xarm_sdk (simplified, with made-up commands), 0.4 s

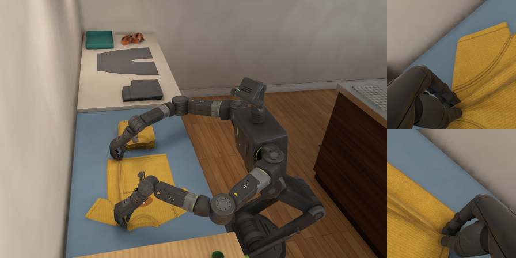R 713 -221 24, 0 0 -100, 100 0 0, 0, tips 16 37 125, 22 52 126, 9 52 126, -12 47 122, -28 49 109. L 714 209 25, 0 0 -100, -100 0 0, 0, tips 15 -36 125, 21 -52 126, 4 -52 126, -12 -47 122, -27 -49 109. Base. Camera 730 1217 1153, -23 -80 -55, -97 24 6
right.set_servo_cartesian([712.9, -221.4, 24.2, -179.9, 0.0, 89.8])
right.set_gripper_position(0)
right.move_thumb(15.9, 37.4, 125.4)
right.move_index(21.7, 51.9, 126.1)
right.move_middle(8.8, 51.7, 126.1)
right.move_ring(-12.4, 46.8, 122.0)
right.move_little(-27.7, 49.0, 109.3)
left.set_servo_cartesian([713.7, 208.6, 24.7, 179.8, -0.1, -90.0])
left.set_gripper_position(4)
left.move_thumb(15.3, -36.4, 125.0)
left.move_index(21.0, -51.6, 126.0)
left.move_middle(4.5, -52.0, 126.2)
left.move_ring(-12.4, -46.7, 121.9)
left.move_little(-27.2, -48.6, 109.2)
base.move(0.0, 0.0, 0.0)

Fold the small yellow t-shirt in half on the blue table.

right.set_servo_cartesian([711.0, -220.9, 53.1, -180.0, 0.1, 89.8])
right.move_thumb(20.2, 79.2, 102.5)
right.move_index(18.3, 27.1, 114.2)
right.move_middle(4.9, 39.9, 119.7)
right.move_ring(-12.4, 47.2, 122.0)
right.move_little(-27.6, 49.4, 109.2)
left.set_servo_cartesian([711.7, 209.2, 53.3, 179.9, -0.1, -90.0])
left.set_gripper_position(0)
left.move_thumb(20.1, -77.9, 102.6)
left.move_index(18.2, -27.4, 113.6)
left.move_middle(4.9, -38.6, 119.0)
left.move_ring(-12.4, -47.3, 121.9)
left.move_little(-27.6, -49.3, 109.2)
base.move(-0.2, -0.3, 0.0)
